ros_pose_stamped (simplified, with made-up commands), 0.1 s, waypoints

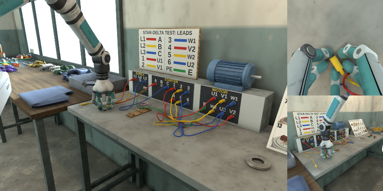R 536 343 16, -1 0 -100, 100 7 -1, 29, tips 0 -22 147, 21 -7 146, 13 18 146, -13 18 147, -21 -7 147. Camera 290 -667 403, 40 86 -31, 91 -42 -1
pose: {position: {x: 0.5357, y: 0.3426, z: 0.0156}, orientation: {x: -0.682, y: -0.732, z: 0.001, w: 0.002}}
gripper: {position: 0.0286}
thumb: {thumb_x: 0.0000, thumb_y: -0.0222, thumb_z: 0.1465}
index: {index_x: 0.0215, index_y: -0.0068, index_z: 0.1464}
middle: {middle_x: 0.0134, middle_y: 0.0179, middle_z: 0.1464}
ring: {ring_x: -0.0129, ring_y: 0.0182, ring_z: 0.1465}
little: {little_x: -0.0212, little_y: -0.0066, little_z: 0.1466}

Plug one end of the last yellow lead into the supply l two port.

pose: {position: {x: 0.5360, y: 0.3423, z: 0.0247}, orientation: {x: -0.683, y: -0.730, z: 0.000, w: 0.001}}
gripper: {position: 0.0192}
thumb: {thumb_x: 0.0000, thumb_y: -0.0172, thumb_z: 0.1465}
index: {index_x: 0.0163, index_y: -0.0053, index_z: 0.1465}
middle: {middle_x: 0.0112, middle_y: 0.0155, middle_z: 0.1466}
ring: {ring_x: -0.0111, ring_y: 0.0151, ring_z: 0.1467}
little: {little_x: -0.0162, little_y: -0.0056, little_z: 0.1466}
